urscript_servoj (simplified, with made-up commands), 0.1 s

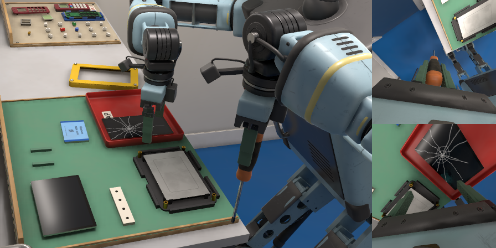R joints 109 42 -83 127 -94 96 -65, 390 -156 71, -2 -1 -100, -52 -85 2, 110. L joints 143 55 -86 128 117 -100 36, 361 220 247, -1 -1 -100, -64 -77 1, 29. Torso joints 386. Base. Camera 758 813 708, -36 -78 -52, -93 35 13
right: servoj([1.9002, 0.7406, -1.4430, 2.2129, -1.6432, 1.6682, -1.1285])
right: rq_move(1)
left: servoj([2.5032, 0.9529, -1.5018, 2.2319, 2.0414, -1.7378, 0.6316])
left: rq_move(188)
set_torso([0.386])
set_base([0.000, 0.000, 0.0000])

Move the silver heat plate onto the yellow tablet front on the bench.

right: servoj([1.8865, 0.5706, -1.4397, 2.1603, -1.6618, 1.6848, -0.6358])
right: rq_move(0)
left: rq_move(255)
